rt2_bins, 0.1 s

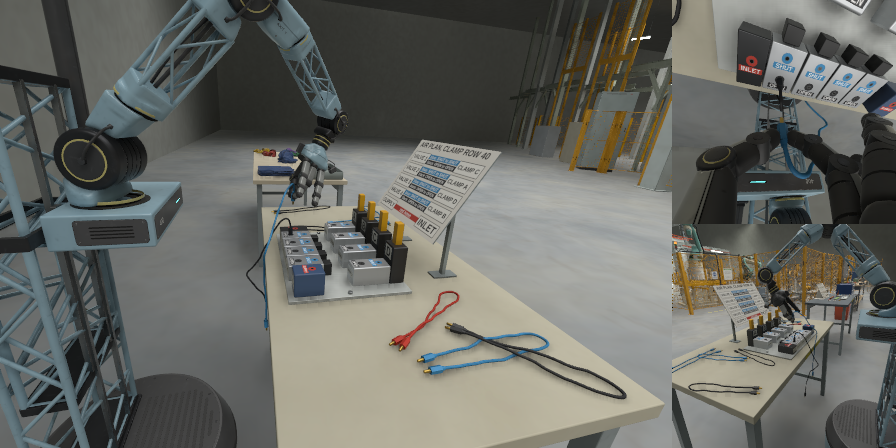R 533 159 1065, -49 -20 -85, 25 -97 9, 6, tips 0 -16 174, 30 104 173, 0 13 177, -30 103 173. Base. Camera 377 -852 1309, 27 91 -32, 96 -27 5

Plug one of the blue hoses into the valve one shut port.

0 136 128 118 128 128 128 255 128 128 128 128 128 128 128 128 128 128 128 128 128 128 128
